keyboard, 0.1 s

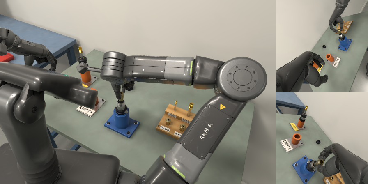R -59 516 540, 0 100 0, 13 0 99, 18, tips 15 31 124, 23 63 126, 6 64 125, -10 43 56, -22 42 51. L -338 460 587, 0 100 0, -84 0 -54, 32, tips 15 -23 125, 24 -71 126, 6 -70 125, -10 -40 66, -21 -39 59. Camera 710, 1 69 73, 100 -2 0

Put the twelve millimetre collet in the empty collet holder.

R> f5 s1 x15 thumb -2 0 0 index 0 -2 0 L> x1
